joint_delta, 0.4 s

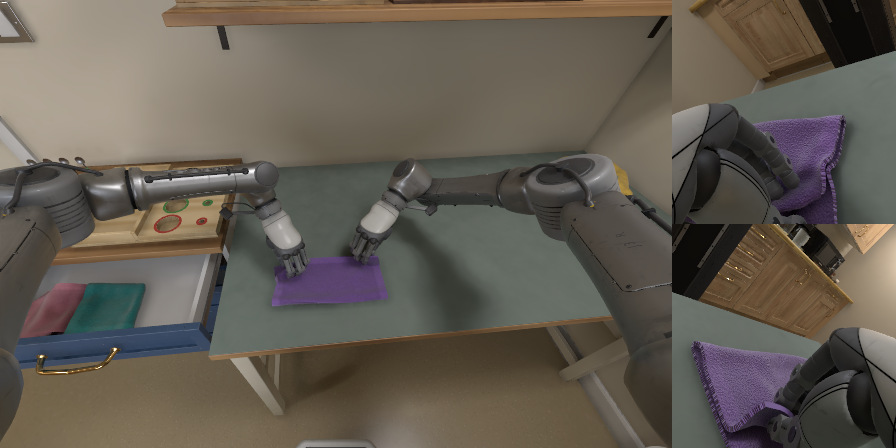R joints 75 35 -108 56 -20 77 47, 584 -77 812, -15 26 -95, -73 62 28, 0, tips 19 50 131, 23 62 136, 6 60 134, -11 55 131. L joints 69 45 -79 91 119 -72 -89, 558 126 805, -1 -1 -100, 74 67 -2, 23, tips 15 -32 134, 25 -70 135, 6 -71 135, -12 -69 131. Torso joints 702. Base. Head 0 46. Camera 138 0 1402, 69 0 -72, 0 -100 0

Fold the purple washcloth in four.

R500500500499500501500500t503529483i498476489m500490495r500500500 L500500499506498503504492t500495500i500505500m500505500r500504500
